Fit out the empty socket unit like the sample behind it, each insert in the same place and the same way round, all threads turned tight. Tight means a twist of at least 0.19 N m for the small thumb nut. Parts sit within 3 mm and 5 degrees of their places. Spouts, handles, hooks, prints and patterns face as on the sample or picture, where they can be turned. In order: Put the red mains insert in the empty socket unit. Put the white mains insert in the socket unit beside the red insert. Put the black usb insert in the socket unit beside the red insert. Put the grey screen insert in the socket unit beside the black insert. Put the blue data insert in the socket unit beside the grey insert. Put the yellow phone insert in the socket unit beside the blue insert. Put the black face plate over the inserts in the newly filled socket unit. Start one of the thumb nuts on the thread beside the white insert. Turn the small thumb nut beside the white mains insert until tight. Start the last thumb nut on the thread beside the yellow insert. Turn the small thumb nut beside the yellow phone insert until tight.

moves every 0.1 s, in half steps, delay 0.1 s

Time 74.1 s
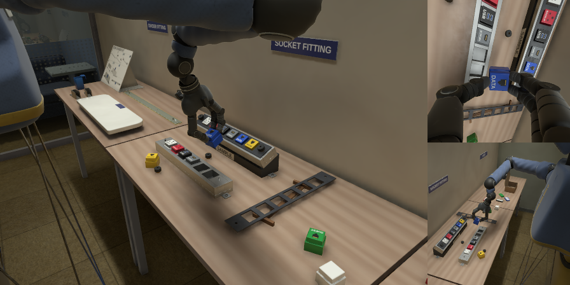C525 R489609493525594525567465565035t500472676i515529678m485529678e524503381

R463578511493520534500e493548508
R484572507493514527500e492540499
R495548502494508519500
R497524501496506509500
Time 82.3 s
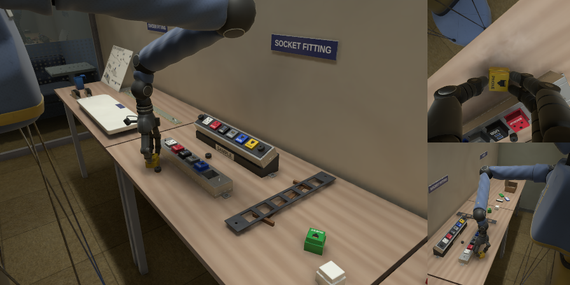C525 R432642523500600500509500600040t500468677i515530678m485530678e510512462

Rt500501500i500498500m500495500
Rt500503499i500498499m500498499
Rt500508497i500494498m500495498
Rt500514496i500490497m500492497
Rt500515496i500489497m500490497
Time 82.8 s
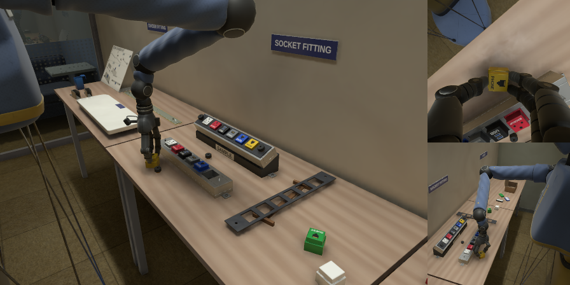C525 R432642523500600500509500600036t500470676i515528678m485528678e510512462

hold
Ri500488497m500489497
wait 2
R497484501
R498466499500502500500
R505440493508506497500e517458481
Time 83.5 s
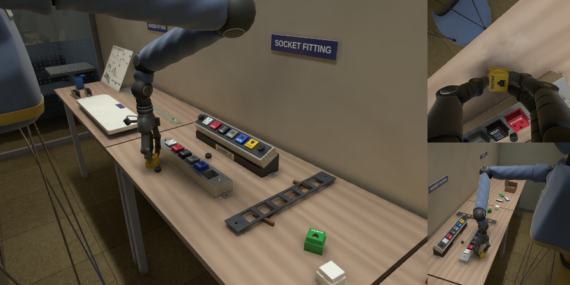C525 R432642523500600500509500600035t500470676i515528678m485528678e510511462

R515422485516510493500e527446459
R537420468528518490500e544450414
R561434452536528487500e550468378
R577454439538534485500e546488357
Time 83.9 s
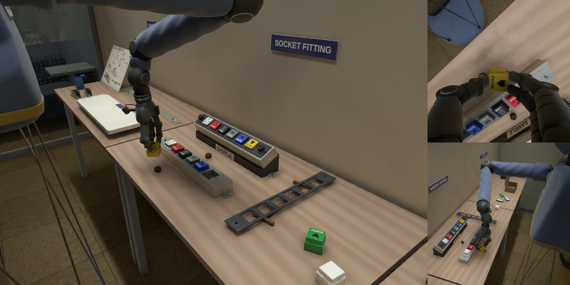C525 R437627520505599511517488598035t500470676i515528678m485528678e515501453

R583472435535536484500e540504356
R588486434527538487500e531510357
R589494437518538492500e520508363
R589498437508538501500e515496363
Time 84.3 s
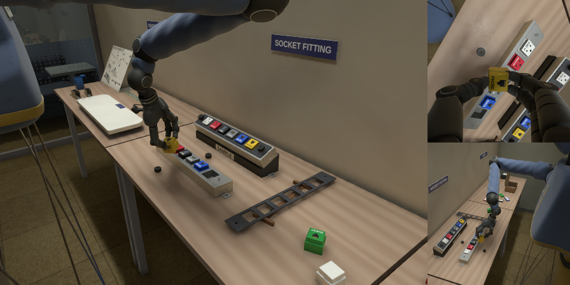C525 R455620507520593532538462584035t500470676i515528678m485528678e524500425

R590500438499538508500e512484371
R592500438492536518500e504474370
R592504440489534526500e499474370
R586512444492534531500e491486375
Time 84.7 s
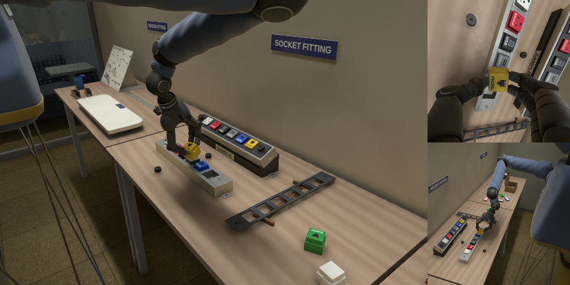C525 R475621494523594527562465570035t500470676i515528678m485528678e526497399

R574518452492530529500e489496394
R547522470495522524500e492504430
R520520489498514516500e495508465
R503514499499506508500
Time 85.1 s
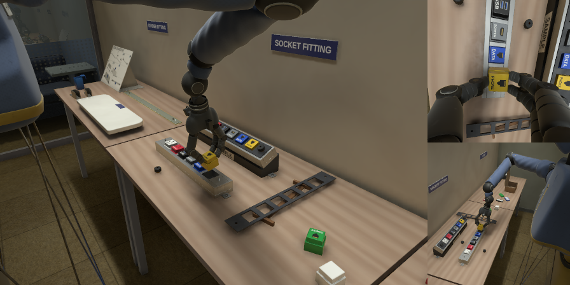C525 R490625484508598518581483557035t500470676i515528678m485528678e524495379

R499504502
hold
R498498499500500500500
hold
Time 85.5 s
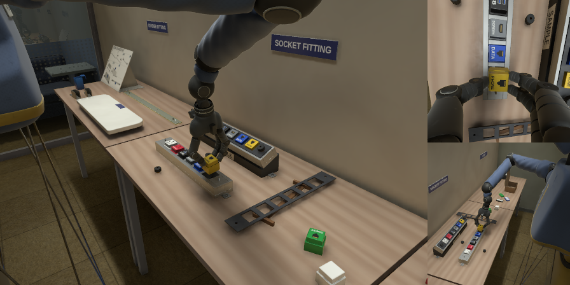C525 R491627484504598517583487554035t500470676i515528678m485528678e524496377

hold
R496506498502500501500
R494516498504500502500
R495518496
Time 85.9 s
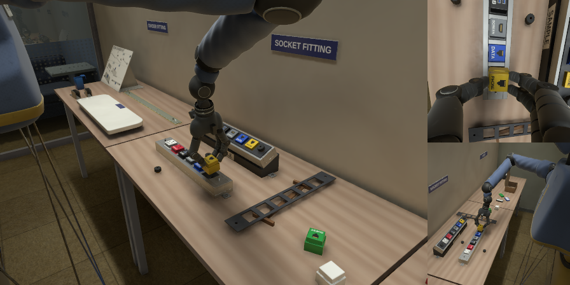C525 R491628484504598518583487554035t500470676i515528678m485528678e524497377

R496514498
R496508498
R495504496496500500500
R497504501488500502500
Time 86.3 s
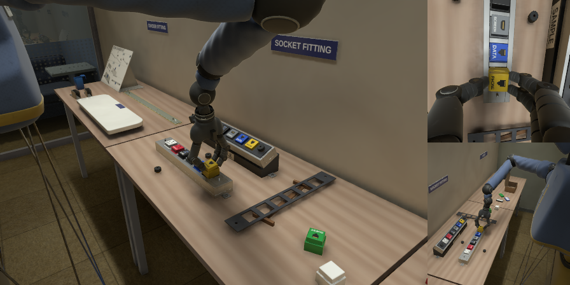C525 R490632483503598519583487554035t500470676i515528678m485528678e523499375

R499508508481500503500
R500514511479500504500
R500514511481500503500
R498514506488502502500
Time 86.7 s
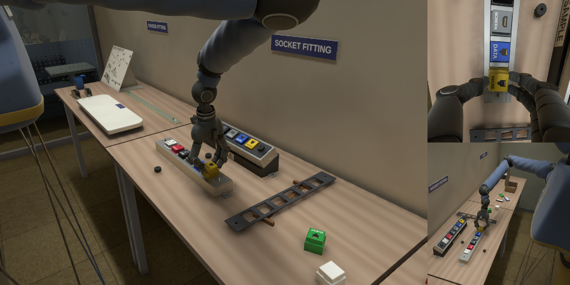C525 R491634484501600509583495555035t500471676i515528678m485528678e525499386

R498514504494500500500e502504527
R497512501496500498500
R497508501
R497504501
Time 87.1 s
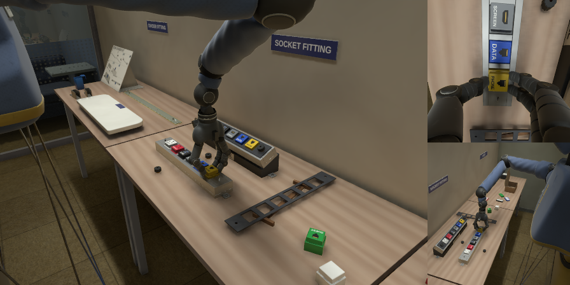C525 R491637484500600503583498555035t500471676i515528678m485528678e525500393

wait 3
Rt500507498i500494498m500495499
Rt500499500i500499500m500499500
Rt500499500i500501500m500501500
Rt500498500i500503500m500503500
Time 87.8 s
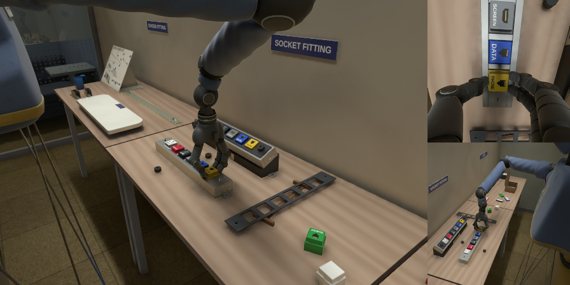C525 R491638485500600502583498555037t500469677i515528678m485529678e525500394

Rt500497500i500504500m500504500
Rt500492500i500509500m500508500
Rt500485500i500516500m500515500
Rt500484500i500517500m500517500
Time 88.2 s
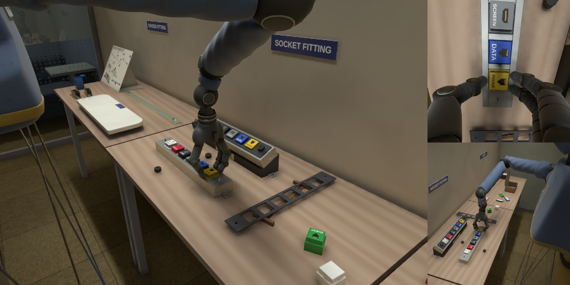C525 R491638485500600502583498555050t500463677i515535679m485535678e525500394

Rm500512500
hold
hold
hold
R497492501
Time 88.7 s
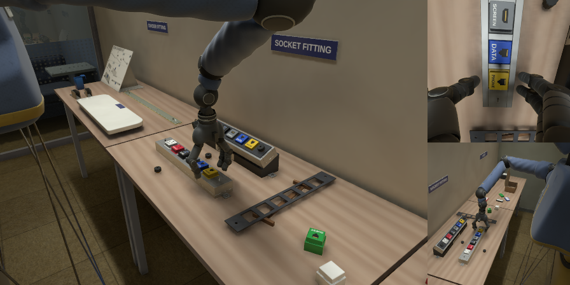C525 R491638485500600502583498555078t500449677i515549678m485549678e525500394

R497480501
R498458499502498496500
R499434497505492493500e502462475
R507418492509482484500e501450460
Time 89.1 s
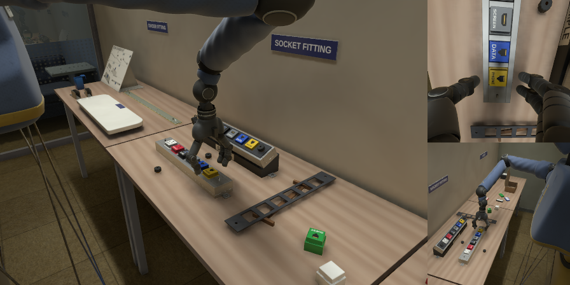C525 R491633485502600503583496556078t500449677i515550678m485549678e525498393

R524410484512472475500e497446438
R541418474512462466500e494452424
R558434463509454458500e488466413
R573454459503450456500e483484404
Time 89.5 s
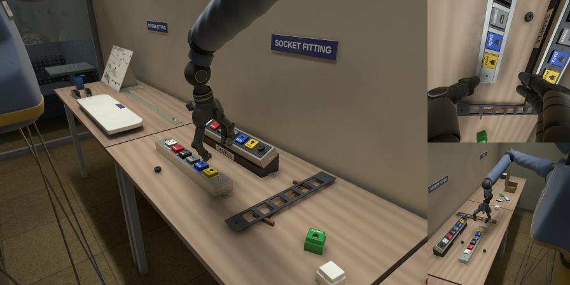C525 R498615481519597515565476572078t500449677i515550678m485549678e525487382

R583470456496450457500e476492406
R586486453487452462500e479498414
R588490454480452470500e480494423
R590496455475452477500e477492430
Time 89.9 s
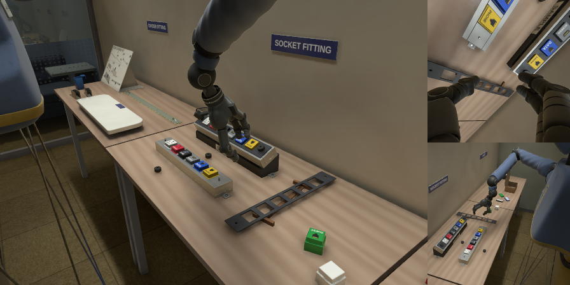C525 R517610471539589521526467591078t500449677i515550678m485549678e521484364

R590502455472452484500e478494437
R589510457468452493500e485492457
R588520458466452503500e493488480
R582536463465450516500
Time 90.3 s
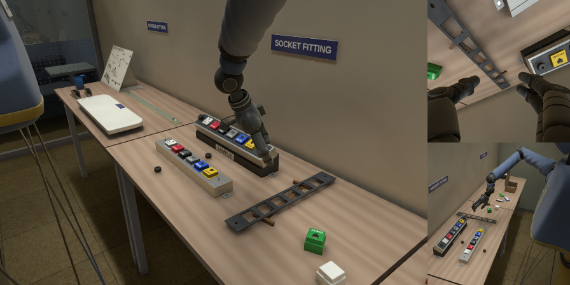C525 R536612462540590517490486599078t500449677i515550678m485549678e518482352

R569556468467448528500
R552568478471450534500
R531576489477456536500e523534566
R512564496483468532500
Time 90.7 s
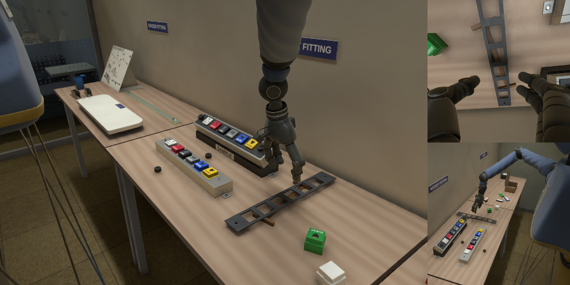C525 R550625456516598506456502590078t500449677i515550678m485549678e519481357

R502540501490478524500
R497516501494488515500
R496506500e503520514
R496502500
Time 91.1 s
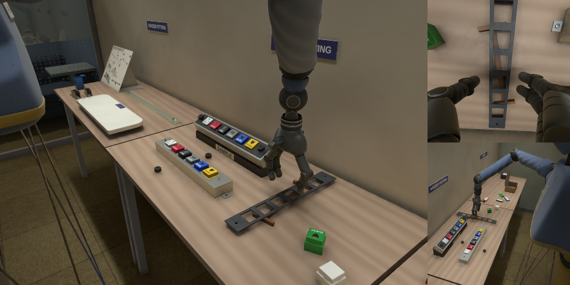C525 R551634455500600500443500582078t500449677i515550678m485549678e522486368

hold
hold
hold
R497506501t500504500i500496500m500496500
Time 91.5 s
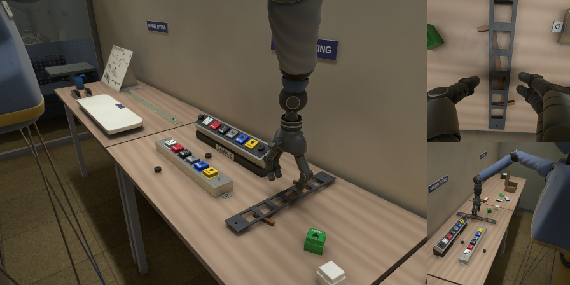C525 R550635455500600500443500582078t500449677i515550678m485549678e522488368

R497518501i500497500m500497500
R497530501t500503500m500497500
R497536501500498500500t500504499i500497499m500497499
R498540504t500509499i500493499m500493499
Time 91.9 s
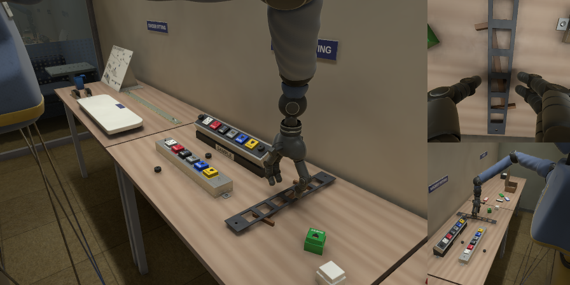C525 R550640455500600500443500582072t500453677i515547678m485547678e523490369

R498540504t500499500i500499500m500499500
R497532503t500497500e502518516
R497520501
R497508501
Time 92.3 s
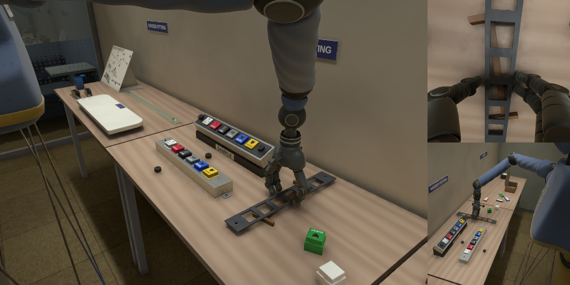C525 R551648456499600500443500582068t500454676i515545678m485544678e523495373

R496504498m500501500
hold
hold
hold
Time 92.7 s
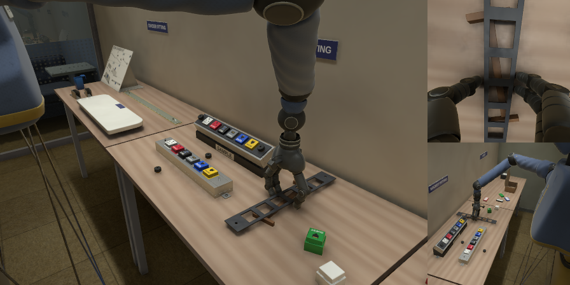C525 R550649456500600500443500582069t500453676i515545678m485545678e523496373

Rt500505500i500495500m500495500
hold
Rt500505500i500495500m500495500
Rt500504500i500495500m500495500
Rt500504500i500495500m500495500
Rt500501500i500499500m500499500
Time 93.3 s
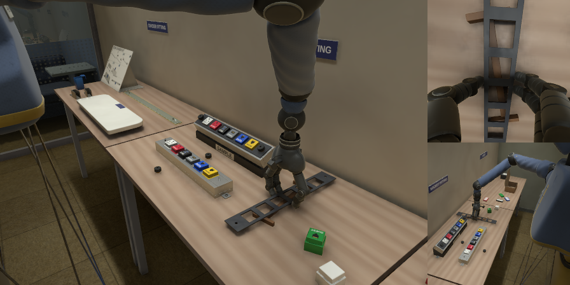C525 R550649456500600500443500582059t500459676i515540678m485540678e523496373

Rt500505499i500496499m500497499
Rt500510498i500493498m500493498
Rt500511498i500492498m500492498
Rt500512498i500491499m500492499
hold
Rm500492499
Rt500511498i500491498
R497490501
R497478501
R497454501499498497500
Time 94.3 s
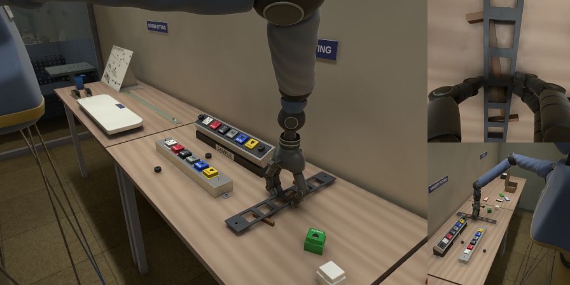C525 R550649456500600500443500582056t500460676i515539678m485539678e523496373

R498428499497496497500
R497406503493492495500e502452496
R494394504490486494500e504440506
R485392511487480490500e504436521
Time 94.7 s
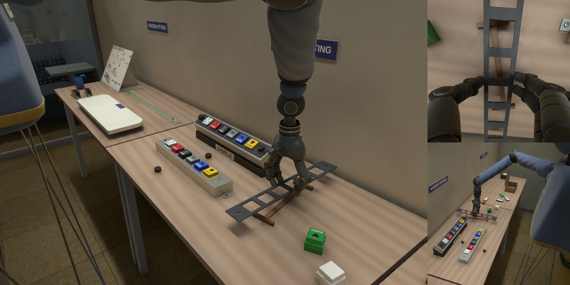C525 R551636456502600498440503580056t500460676i515539678m485539678e523489370

R470396520482474486500
R449416535481468483500
R426442549482464482500
R412464557483462482500e510474591
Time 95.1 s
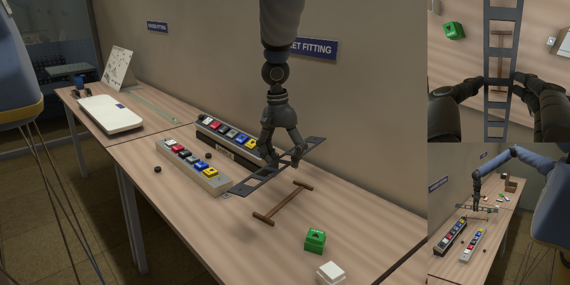C525 R545616459513599490428517567056t500460676i515539678m485539678e524476376

R407484559488460487500e508486590
R406494561493460491500e505496587
R407498559494462493500e504500580
R405498558496462494500e502502581
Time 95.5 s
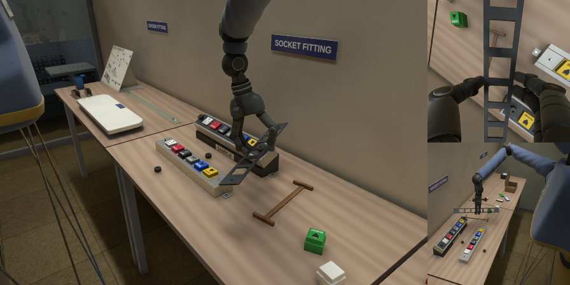C525 R527612471527595487414530542056t500460676i515539678m485539678e526471393

R406498561498462495500e500504580
R406496561498462495500e497506581
R407498559500462496500e494508578
R407498559500460496500e491506579
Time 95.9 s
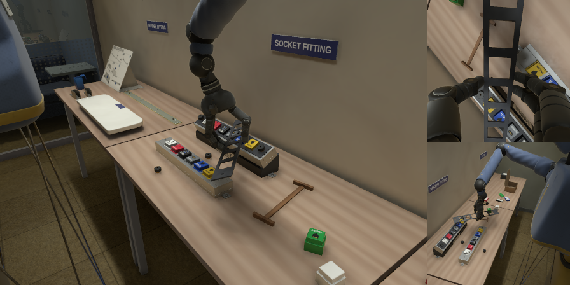C525 R508612484534594494408535517056t500460676i515539678m485539678e525471412

R407496559499460497500
R407496559499462497500
R407498557501462498500
R407502557500462504500e487518557
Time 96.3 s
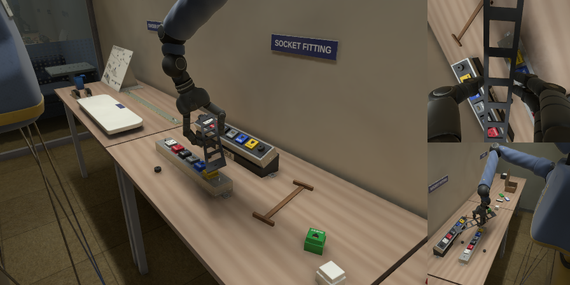C525 R489612496537593504408537490056t500460676i515539678m485539678e523473431

R412510557497462514500e492522536
R422530552493462523500e500534504
R437558543490466530500e508558486
R460576529486470533500
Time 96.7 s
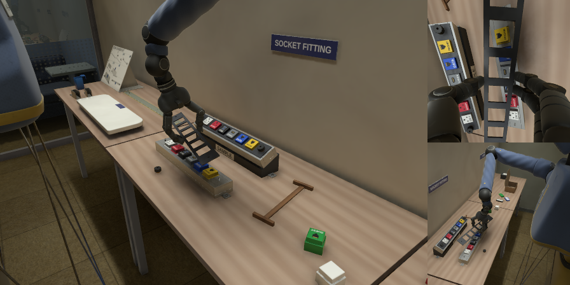C525 R469617509525596510412527460056t500460676i515539678m485539678e520480442

R482582517486476533500
R497570507486482529500e505550476
R502546501489490521500
R500522500495494513500
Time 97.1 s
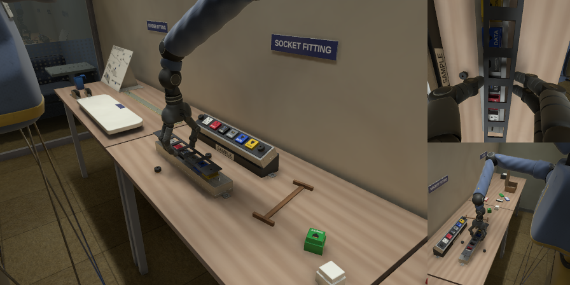C525 R465632512505600503416505446056t500460676i515539678m485539678e521490439

R498510499498498506500
R498502499
hold
hold
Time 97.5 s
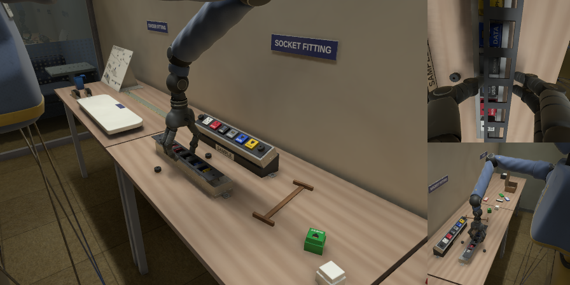C525 R465635512499600499417499444056t500460676i515539678m485539678e521492439

hold
R507500505
R517502511501500498500
R522504515
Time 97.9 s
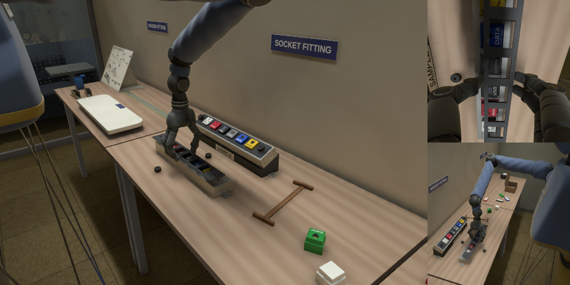C525 R466636513499600500417499444056t500460676i515539678m485539678e521492438

R518504514
R510504506
R502504501501502498500
R498504499
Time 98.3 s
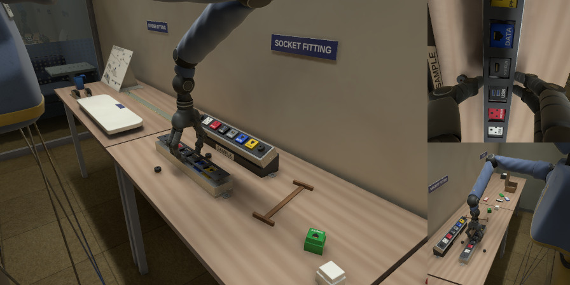C525 R470637515499600500417499444056t500460676i515539678m485539678e521493439

R497504501
R497502503
R497500503
R497498503
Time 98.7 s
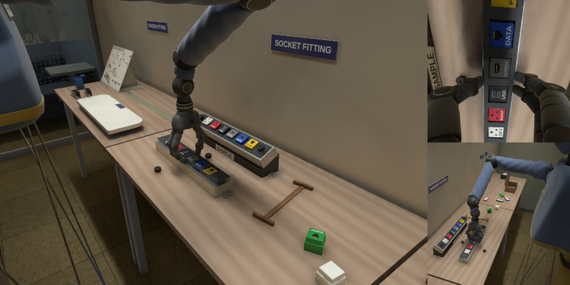C525 R470639515500600500417500444056t500460676i515539678m485539678e521494439

R495498502
R495500502
hold
R498500499
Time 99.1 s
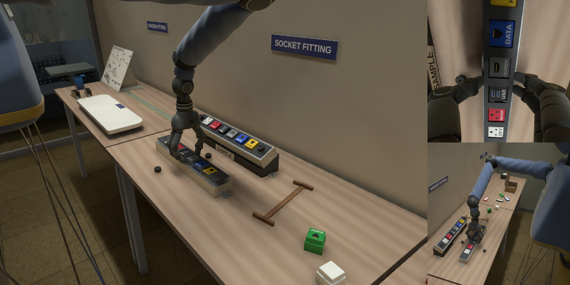C525 R470639516500600500417500444056t500460676i515538678m485539678e521494439

hold
R500500500
hold
hold
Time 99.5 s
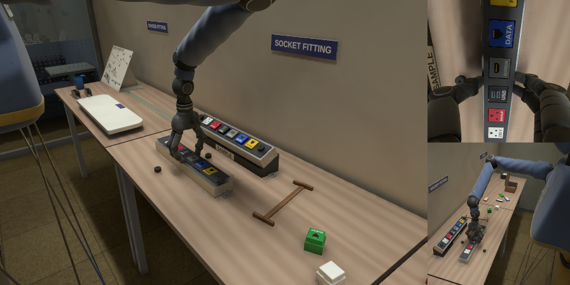C525 R470639515500600500417500444056t500460676i515539678m485539678e521495439

R498498499t500508498i500494499m500493499
Rt500503500i500498500m500498500
Rt500499500i500501500m500501500
Rt500498500i500502500m500502500
Rt500497500i500503500m500504500
Ri500503500m500503500
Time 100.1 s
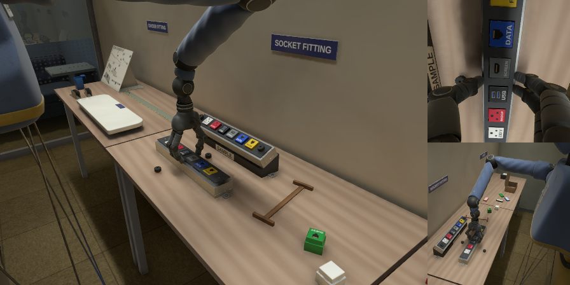C525 R470639515500600500417500444059t500458676i515540678m485540678e521495439

hold
R497498501
hold
R497498501
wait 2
R497490501t500508500i500492500m500492500
R496478500500496500500t500501500i500499500m500499500
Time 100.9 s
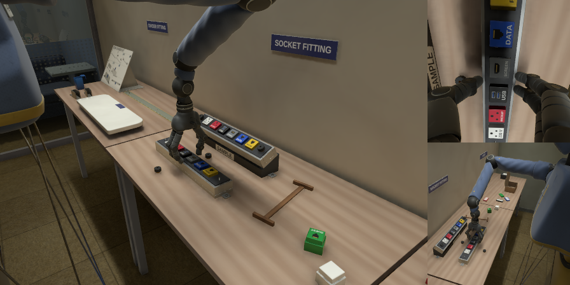C525 R470639515500600500417500444064t500456677i515543678m485543678e521495439

R490460498500484500500t500505499i500496499m500496499
R480448496500470500500t500505500i500495500m500495500e500454506
R456448493498444499500t500505500i500496500m500495500
R431456489498422499500t500504500i500496500m500496500
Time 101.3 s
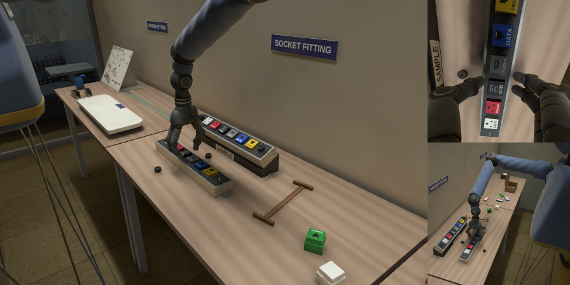C525 R468633515500600500424500435053t500462676i515537678m485538678e521489439

R415474487500410500500t500504500i500496500m500496500
R411492485500408500500t500501500i500499500m500499500e483488551
R414512484498408499500t500505499i500497500m500496500
R420526484498408499500t500501500m500498500
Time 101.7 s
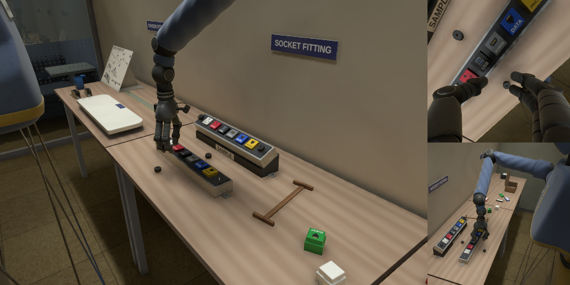C525 R452627512500600500475501403044t500466676i515533678m485533678e518482448

R442542489499410502500t500503500m500498500
R466546494499414502500t500499500e486518533
R484536496500432500500t500503500i500498500m500498500
R494520500500454500500t500499500i500500501m500500501e502524496
